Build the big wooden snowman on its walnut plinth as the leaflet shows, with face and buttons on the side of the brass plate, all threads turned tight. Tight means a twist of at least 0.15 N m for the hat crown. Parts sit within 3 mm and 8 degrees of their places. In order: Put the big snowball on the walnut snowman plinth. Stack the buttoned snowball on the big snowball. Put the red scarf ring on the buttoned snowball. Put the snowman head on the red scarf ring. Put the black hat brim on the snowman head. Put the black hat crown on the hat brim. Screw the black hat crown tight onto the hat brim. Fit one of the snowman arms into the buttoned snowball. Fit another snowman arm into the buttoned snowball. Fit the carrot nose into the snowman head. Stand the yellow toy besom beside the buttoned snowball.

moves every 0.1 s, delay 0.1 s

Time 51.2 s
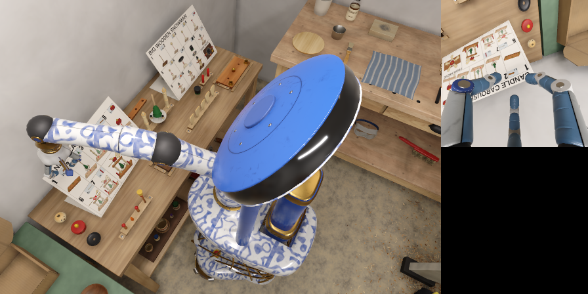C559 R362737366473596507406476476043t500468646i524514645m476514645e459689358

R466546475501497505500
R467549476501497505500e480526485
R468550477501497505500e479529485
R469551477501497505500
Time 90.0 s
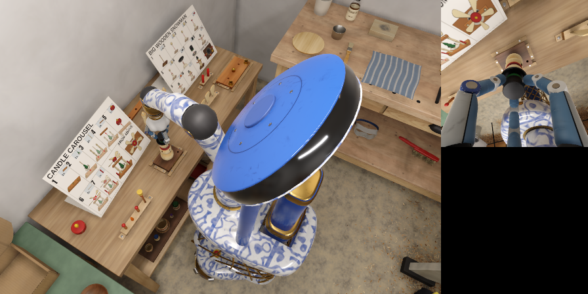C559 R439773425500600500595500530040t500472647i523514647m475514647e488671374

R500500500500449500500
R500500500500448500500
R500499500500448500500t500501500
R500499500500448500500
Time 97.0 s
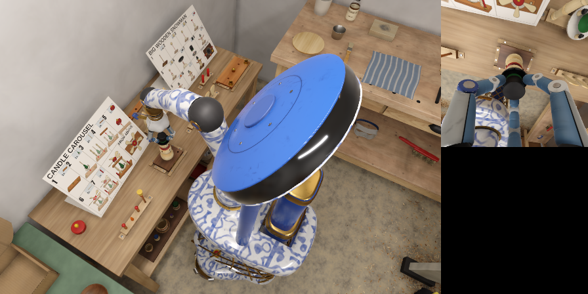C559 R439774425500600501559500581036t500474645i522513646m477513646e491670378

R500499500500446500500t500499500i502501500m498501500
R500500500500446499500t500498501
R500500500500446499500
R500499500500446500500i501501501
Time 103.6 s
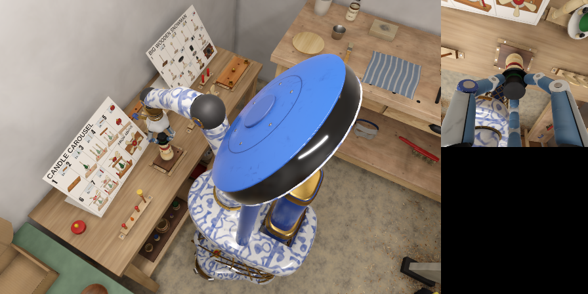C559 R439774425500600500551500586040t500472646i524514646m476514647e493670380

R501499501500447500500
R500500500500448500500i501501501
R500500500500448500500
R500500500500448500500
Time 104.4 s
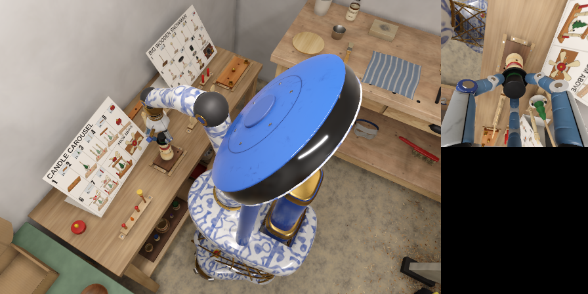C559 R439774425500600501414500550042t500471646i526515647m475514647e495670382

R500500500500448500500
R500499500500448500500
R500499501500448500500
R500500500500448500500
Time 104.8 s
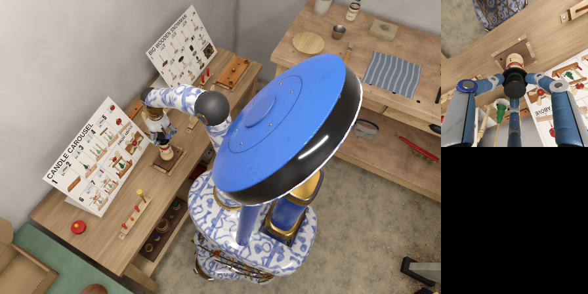C559 R439774425500600501401500484042t500471646i526515647m475514647e495670383

R500500500500447500500
R500500500500447499500
R500500500500448499500
R500499500500448500500
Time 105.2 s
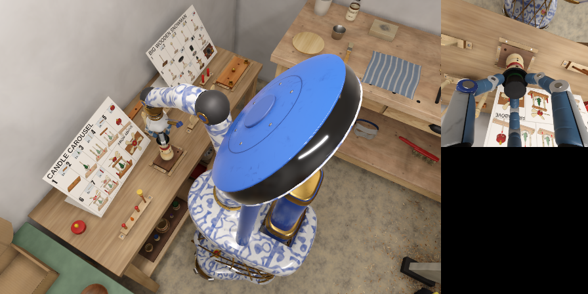C559 R439774425500600500442500419042t500471646i526515647m475514647e495670384

R500499500500448500500
R500500500500451500500
R500500500500469500500
hold
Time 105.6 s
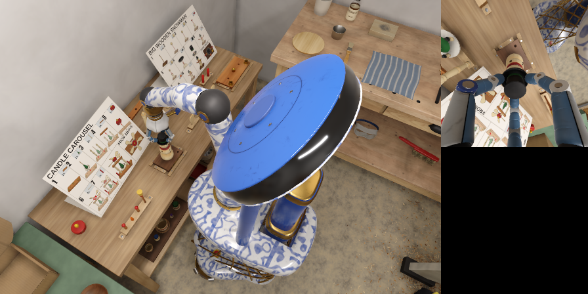C559 R439774425500600500511500401042t500471646i526515647m475514647e496670384

hold
hold
Rt500502501i497498500m502499500
R500500500500501500500t500507501i492495500m507496500
R500500500500502500500t500504500i497498499m502499500
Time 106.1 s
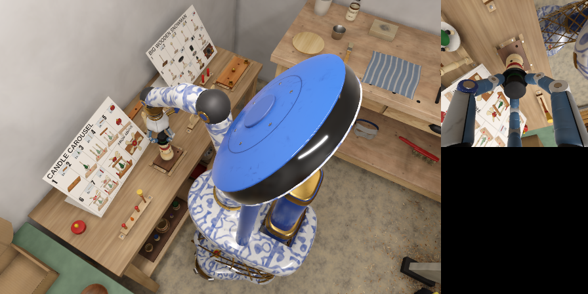C559 R439773425500600500514500401037t500474647i523513647m477513647e496670384

R500500500500505500500t500507497i490494496m510494496
R500500500500511500500t500513494i482489491m518489491
R500500500500527500500t500521490i473485484m527484484
R500500500500542500500t500521490i473486484m527484484
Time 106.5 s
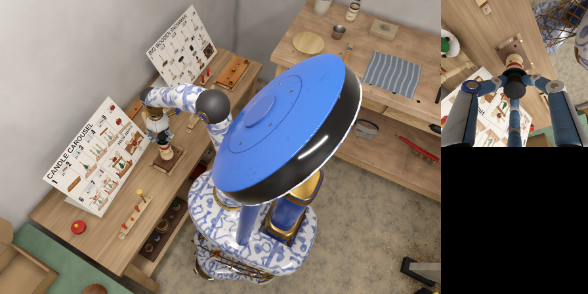C559 R439774425500600500500500400029t500478646i520510646m480512646e496670384

R500500500500549500500m526485484
R500500500500550500500t500520490
R500501501500551500500
R500501501500551500500m525484484
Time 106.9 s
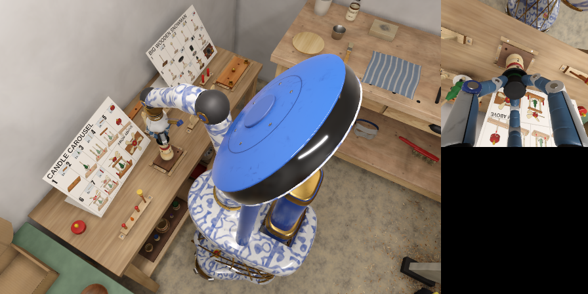C559 R439774425500600500434500425028t500478646i520511646m481512646e495670384

R500501500500551500500
R500501500500551500500
R500501501500550500500
R500501501500550500500
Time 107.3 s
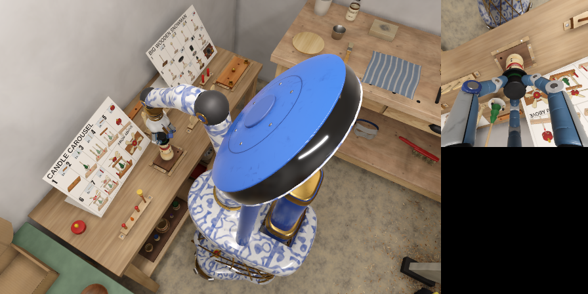C559 R439774425500600500400500501028t500478646i520511646m481512646e495670383

R500501501500551500500
R500501501500551500500
R500501501501551500500
R500501501501551500500
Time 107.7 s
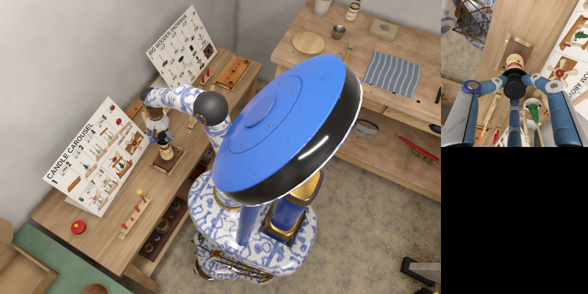C559 R439774425500600500429500570028t500478646i520510646m481511646e494670383

R500501501500550501500
R500501501500550501500i473487484
R500501501500551500500
R500501501500549500500
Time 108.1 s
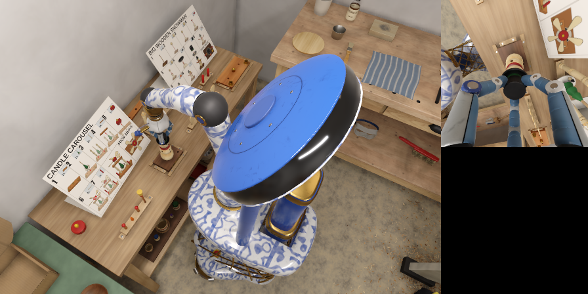C559 R439774425500600500497500600028t500478646i520511646m481511646e494670382

R500501501500536500500
R500501501500523500500
R500500501500517500500
R500501501500516500500
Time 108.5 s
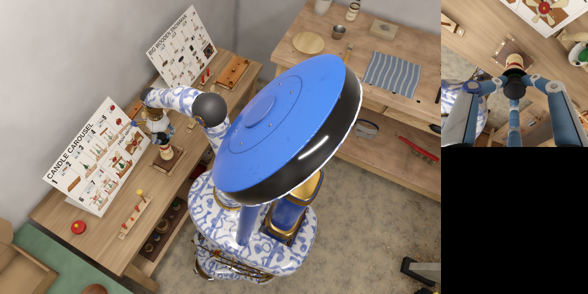C559 R439774425500600500535500594028t500478646i519511646m480511646e493670382

R500501501500516500500
R500501500501516500500
R500501501501516500500
R501500501500516500500
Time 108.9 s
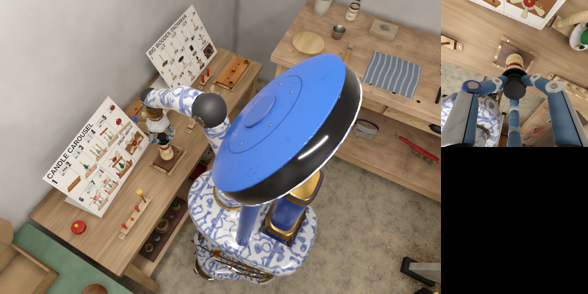C559 R439774425500600501557500582028t500478646i519511646m480511646e493670381

R500501501500516500500
R500501500500516500500
R500501500500516500500
R500501501500516500500
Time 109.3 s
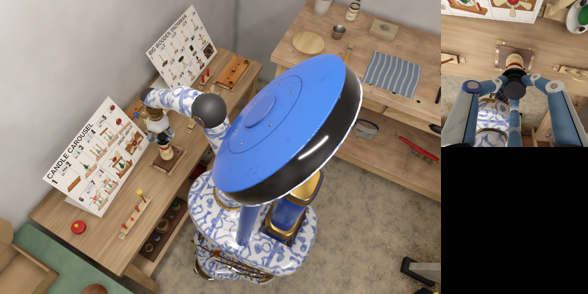C559 R439774425500600500577500564028t500478646i520510646m481511646e493670381

R501500501500516500500
R501501501500516500500
R500501501500516500500i472488484m525483484
R500501500500516500500
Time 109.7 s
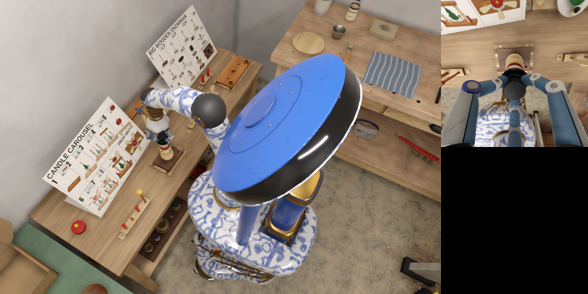C559 R439774425500600500589500546028t500478646i520510646m481512646e493670381

R500501501500512500500
R500501501500508500500
R500500500500500500500
hold
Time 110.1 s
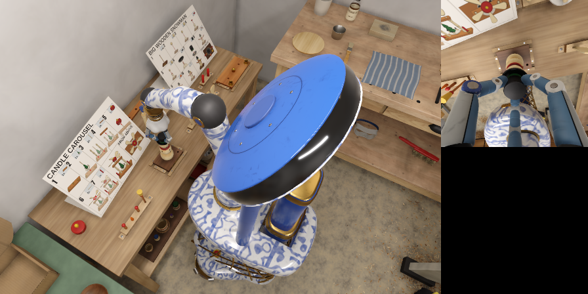C559 R439774425499600500595500533028t500478646i520510646m481512646e493670381

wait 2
Rt500519490i471489484m524482484
hold
R500500501500502500500
R500501501500505500500
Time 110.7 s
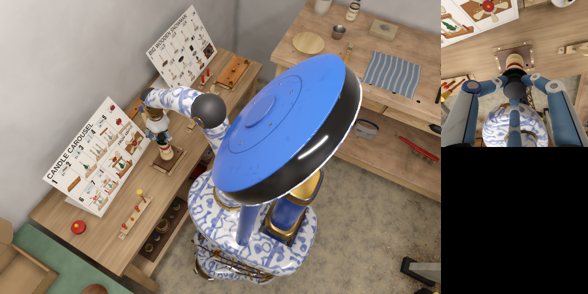C559 R439774425500600500594500535028t500478645i520510646m481512646e493670381

R500501500500507500500
R500501500500508500500
R500501501500507500500
R500501501500505500500
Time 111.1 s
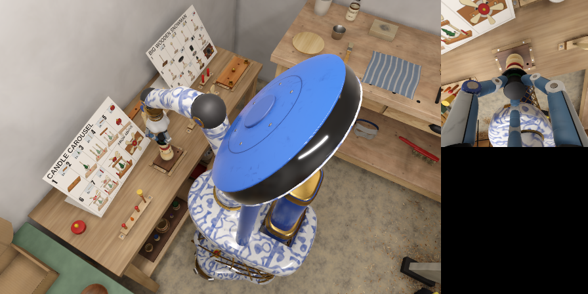C559 R439774425500600500596500527028t500478645i520510646m481512646e493670381

R500501501500503500500i471491484m523481484
R500501501500503500500
R500500500500500500500
hold
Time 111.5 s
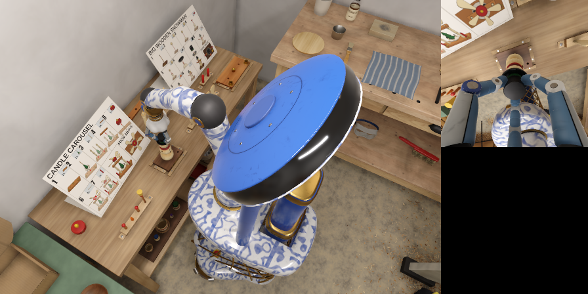C559 R438774425500600500597500523028t500478645i520510646m481513646e493670381

Ri470491484m523479484
hold
hold
R500499501t500515494i477493489m519486489
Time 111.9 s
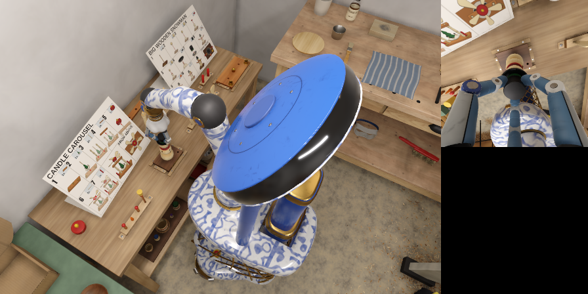C559 R439774425500600500597500525028t500478645i520510646m481512646e493670381

Rt500505498i492498497m507494497
Rt500499500i501500500m500501500
R500499500i501501500m499500500
Rt500499500i501501500m499500500
Rt500498500i501501500m499500500
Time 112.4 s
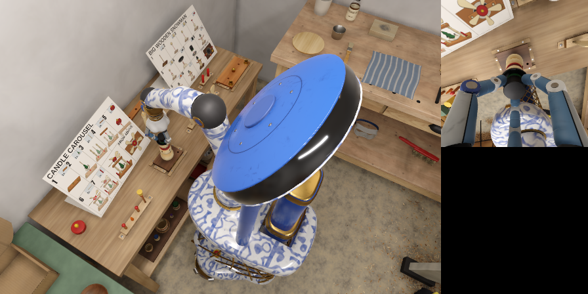C559 R439774425500600500597500524033t500476646i522511646m479514646e493670381

Rt500495500i504503500m496502500
Rt500494500i504504500m495502500
hold
Ri502502500
R500496500m499500500
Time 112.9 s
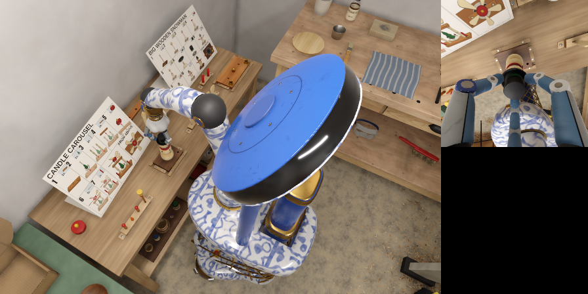C559 R438774425500600500597500524044t500470646i526514646m474516646e493670381

R500491500
R500480500
R499471498500501500500
R497475489498506501500
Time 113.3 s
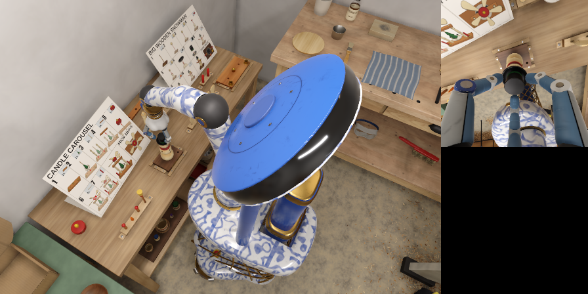C559 R438769425499600500597501524045t500469646i527515646m474516646e496669380

R493486480496512503500
R488503468494519505500
R484516458492524506500
R482522453491527506500
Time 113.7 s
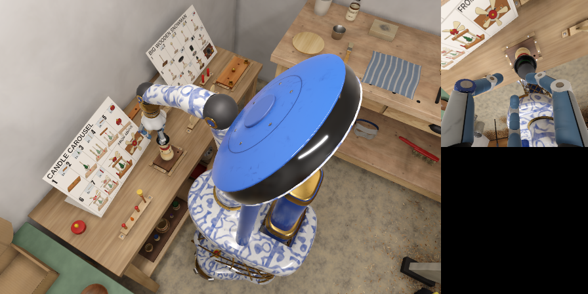C559 R435764417495600496600506507046t500469646i527515646m474516646e501668379

R482524451489528505500
R482525450488529505500
R482524452488528504500
R486520460489522503500e490501492
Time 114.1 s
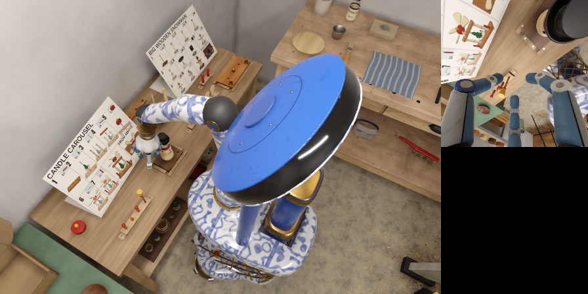C559 R427774395484598486593511465046t500469646i527515646m473516646e500668377

R489516469491517503500e488502486
R490513473492515502500e488503483
R490513472492515502500e487504482
R487518464489520502500e483505481
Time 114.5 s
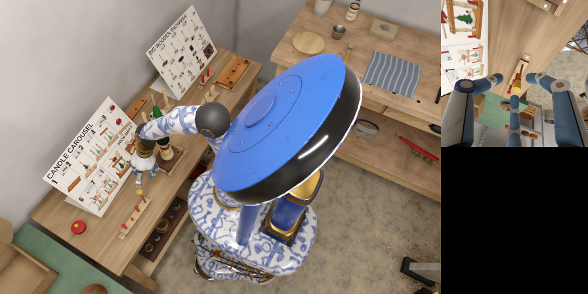C559 R421782378475594478577506436046t500469646i527515646m473516646e494669369

R484523455485524502500e478507481
R482525452483526501500
R482524453483525500500
R484522455483523500500
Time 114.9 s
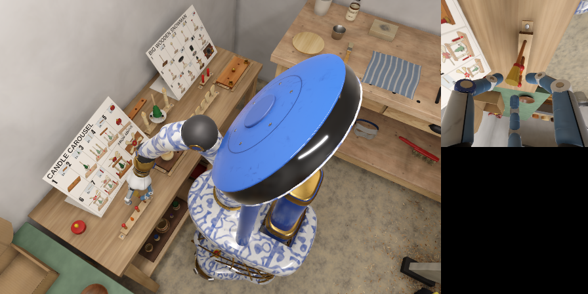C559 R415790362466589470554493416046t500469646i527515646m473516646e486672363

R486519461485520500500
R491512475490513500500
R495505488494506500500
R498502494
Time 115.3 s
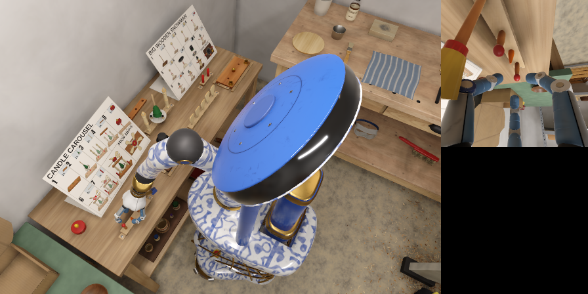C559 R409799345457583464527474407046t500469646i527515646m473516646e477677356

R499501496498501501500
R499501498
hold
hold
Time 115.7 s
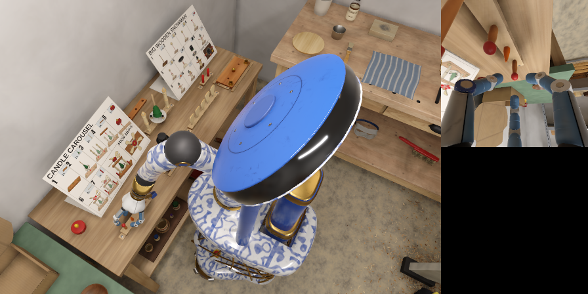C559 R409799343456582462526471408046t500469646i527515646m473516646e476678355

hold
hold
R500500500t500502500i498499500m503498500
R499501500t500508500i493496500m507495500
R498503499t500509500i492496500m504497500
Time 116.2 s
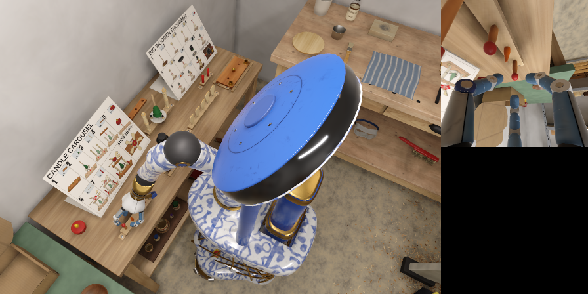C559 R409799343456582462526471408040t500472646i525514646m476514647e476678355

R498505499t500504500i496498500m504498500
R497506498t500501500
R496507498500500499500t500503499i495497498m507496498
R496507498t500501500i498499500m502499500
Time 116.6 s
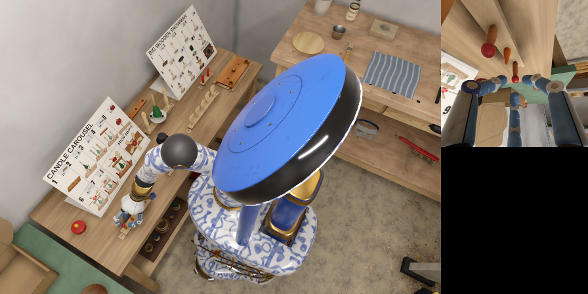C559 R408802343456582462526471408031t500477646i520512646m480512647e474679354

R497507498500500500500t500503499i496498498m504498498
R497506497t500508498i490494496m510494496e495506491
R497505497t500499500i500500501m501500500
R498504498t500502499i496498499m504498499
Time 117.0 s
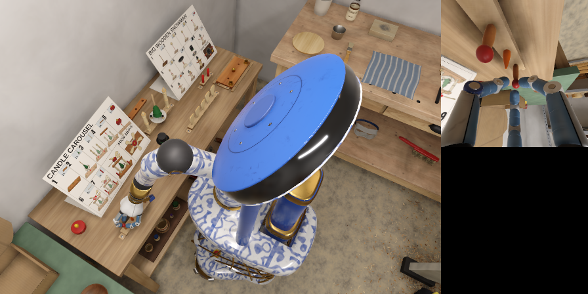C559 R406805342457582462526471408015t500483645i513507644m487507644e471682351

R499502499t500496502i506503503m494503503
hold
R500500500
hold
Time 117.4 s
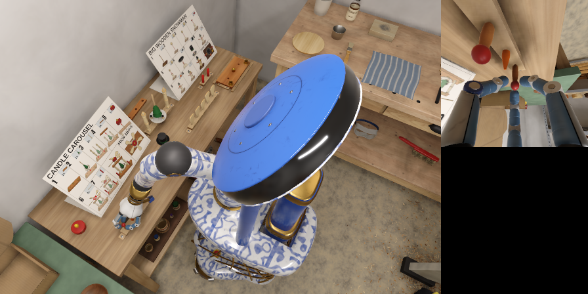C559 R406805341457582462526471408024t500479646i517510646m483510646e470683350

hold
hold
hold
Rt500505500i495498500m504498500
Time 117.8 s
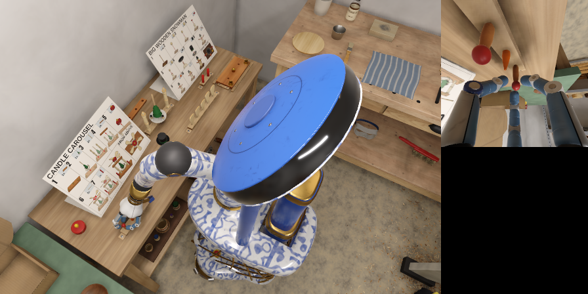C559 R406806341457582462526471408026t500479647i518510647m482510647e470683350

hold
Rt500505500i495497500m505497500
Rt500505500i495497500m505497500
Rt500505500i495497500m505497500
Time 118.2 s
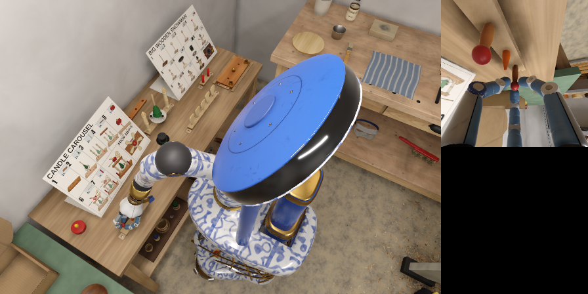C559 R406806341457582462526471408015t500484647i513508647m486508647e470683350

Rt500501499i499499499m501499499
Rt500504498i494496496m507496496
Rt500508496i489493493m512493493
Rt500511494i486492491m514492491
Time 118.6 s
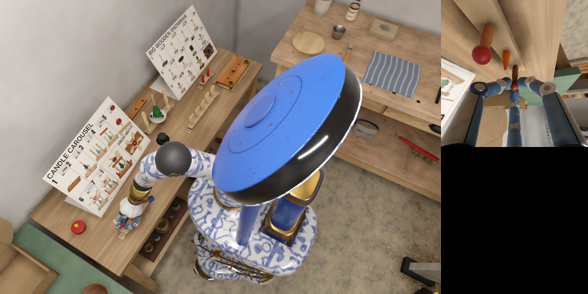C559 R406806341457582462526471408012t500486647i512507647m488507647e470683350

Ri486492492m514493492
Rt500510495
hold
hold
R500497500
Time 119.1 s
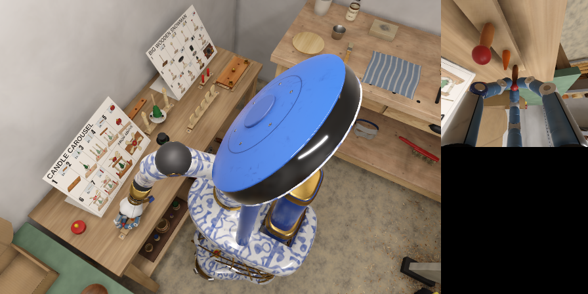C559 R406806341457582462526471408011t500487646i511506646m489506646e470683350

R500494500
R500486500
R501479501501499501500
R503474505503495503500
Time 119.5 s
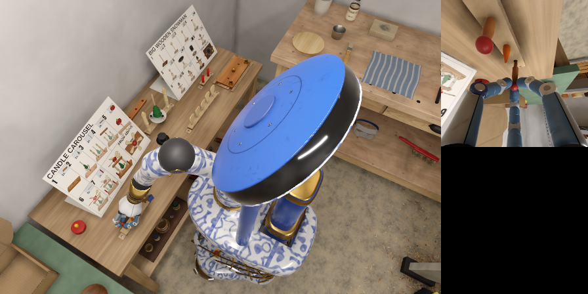C559 R405801341457582462526471408011t500486646i511506646m489506646e472681352

R505471510506489505500
R508468518510482508500
R511466524513476511500
R512465527515473512500
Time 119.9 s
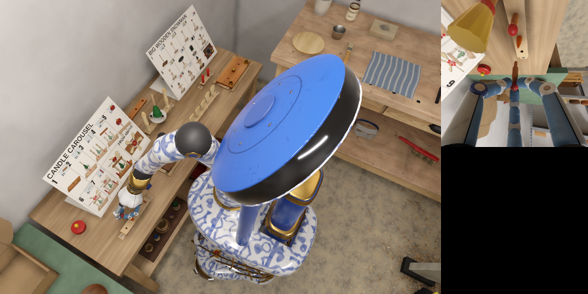C559 R408788347456582463546485413011t500487646i511506646m489506646e484674360

R512465528516472513500
R512465528516472513500
R513465528516472513500
R513466528517472513500
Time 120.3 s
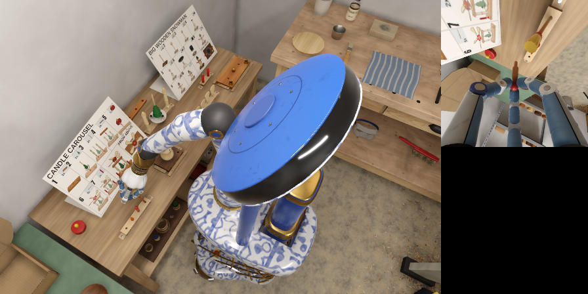C559 R413773359455581463578516439011t500487646i511506646m489506646e500668372

R513468529517472513500
R514474531517472512500
R515482535517472512500e525502516
R517491538517472512500e519503515
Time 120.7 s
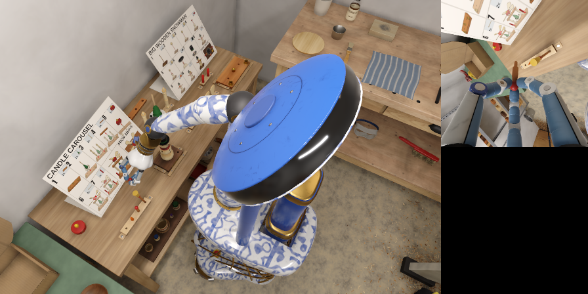C559 R420760374453581464588545488010t500487646i511506646m489506646e518668383

R518497541517472512500e514503513
R519500542517473512500
R519500542517472513500
R519501542517472512500
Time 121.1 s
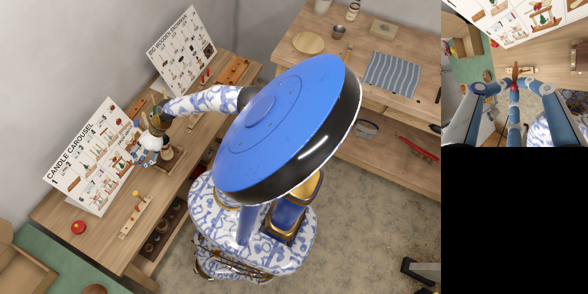C559 R427759390453581465576558529010t500487646i511506646m489506646e523669387

R519501542517473512500e510504516
R519500542517473512500e514507521
R519500543518472512500e516510525
R519500542518472512500e519513527
